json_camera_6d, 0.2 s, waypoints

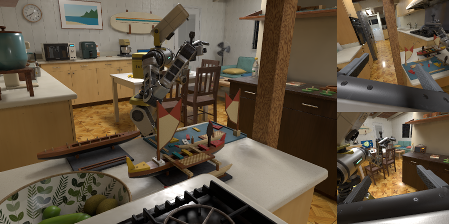R 143 -327 1328, 24 -22 95, 96 -10 -27, 110. L 243 -480 1793, 40 33 -85, -86 47 -22, 110. Base. Camera 1276, 0 -96 -29
{"right": {"position": [0.143, -0.327, 1.328], "rotation": [-0.158, -0.971, -0.181, 0.957, -0.105, -0.270], "gripper": 0.110}, "left": {"position": [0.243, -0.480, 1.793], "rotation": [-0.329, -0.818, -0.472, -0.856, 0.469, -0.216], "gripper": 0.110}, "base": [0.000, 0.000, 0.000]}

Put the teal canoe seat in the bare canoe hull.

{"right": {"position": [0.142, -0.327, 1.328], "rotation": [-0.158, -0.971, -0.181, 0.957, -0.105, -0.272], "gripper": 0.110}, "left": {"position": [0.243, -0.480, 1.792], "rotation": [-0.329, -0.818, -0.472, -0.856, 0.469, -0.217], "gripper": 0.110}, "base": [-0.001, 0.000, -0.146]}
